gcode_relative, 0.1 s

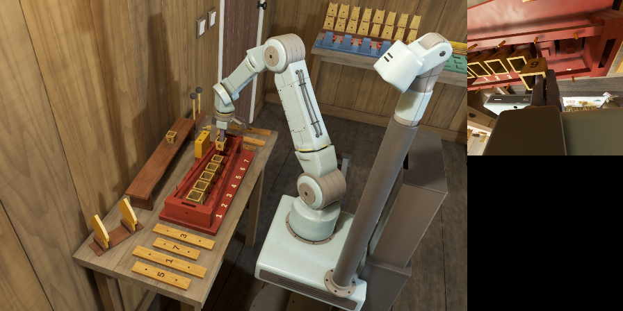R 466 -219 141, -1 10 -99, 4 -99 -10, 3. Base. Camera 59 870 979, 24 -75 -62, -94 -35 5

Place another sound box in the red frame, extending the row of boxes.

G91 G1 X-1.0 Y-1.5 Z-10.9 A0.0 B0.0 C0.0 S0.0
